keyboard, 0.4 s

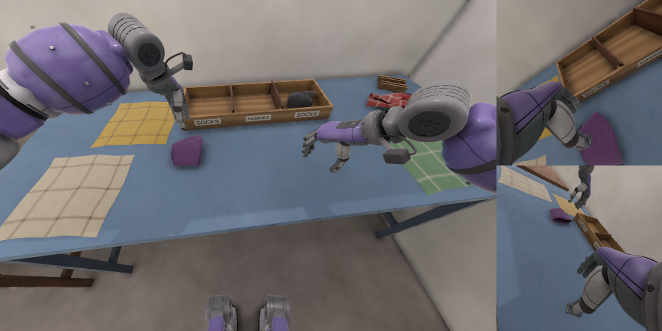R 191 349 272, 0 100 0, -72 0 69, 62, tips 15 8 125, 21 86 125, 4 86 126, -13 86 122. L -200 331 415, 6 96 -26, 20 -27 -94, 55, tips 15 -12 124, 21 -81 125, 4 -82 125, -13 -82 122. Base. Head 0 54. Camera 451, 0 81 59, 100 0 0

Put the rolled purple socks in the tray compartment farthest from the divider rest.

L> s12 i6 e1 j1 z14 thumb 0 5 0 index 0 -6 0 middle 0 -6 0 ring 0 -5 0
